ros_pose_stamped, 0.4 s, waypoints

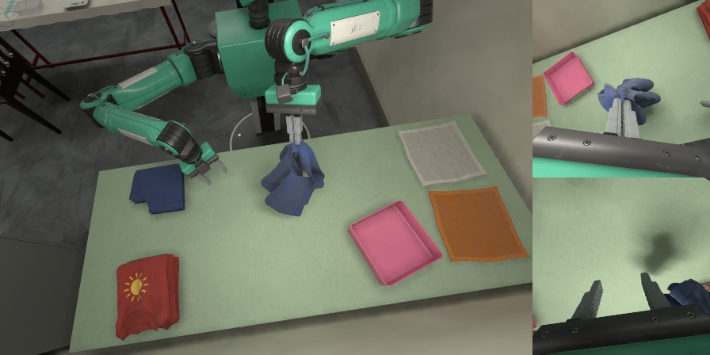R 552 -232 218, 16 30 -94, -43 88 21, 59. L 606 22 457, 46 2 -89, -42 -88 -23, 2. Base. Camera 916 -61 947, -41 0 -91, 14 99 -6
right_pose: {position: {x: 0.5519, y: -0.2323, z: 0.2179}, orientation: {x: -0.209, y: 0.963, z: 0.132, w: 0.110}}
right_gripper: {position: 0.0590}
left_pose: {position: {x: 0.6062, y: 0.0219, z: 0.4574}, orientation: {x: -0.942, y: 0.241, z: -0.226, w: 0.067}}
left_gripper: {position: 0.0024}
base: {forward: 0.0000, left: 0.0000, turn_left: 0.000}

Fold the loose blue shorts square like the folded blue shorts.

right_pose: {position: {x: 0.5550, y: -0.2500, z: 0.2109}, orientation: {x: -0.250, y: 0.949, z: 0.159, w: 0.106}}
left_pose: {position: {x: 0.6044, y: 0.0103, z: 0.4423}, orientation: {x: -0.965, y: 0.133, z: -0.224, w: 0.034}}
left_gripper: {position: 0.0020}
